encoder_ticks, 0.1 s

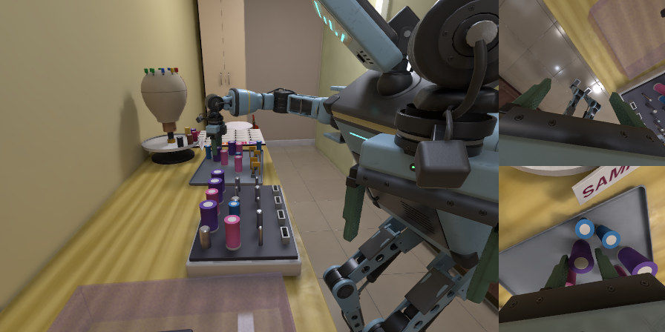R joints 127 78 -91 84 -90 92 -145, 488 -573 57, 1 -1 -100, -49 -87 0, 48. L joints 19 125 31 119 126 -84 70, 404 331 219, 0 0 -100, 47 -88 0, 110. Torso joints 314. Base. Camera 619 498 414, -23 -90 -38, -97 26 -2
3490,2935,1010,2999,1023,3094,394,48,2260,3473,2405,3398,3479,1087,2839,110,314,0,0,2048

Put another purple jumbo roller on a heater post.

3489,2935,1011,2998,1023,3094,394,39,2260,3473,2405,3398,3479,1087,2839,110,314,0,0,2048
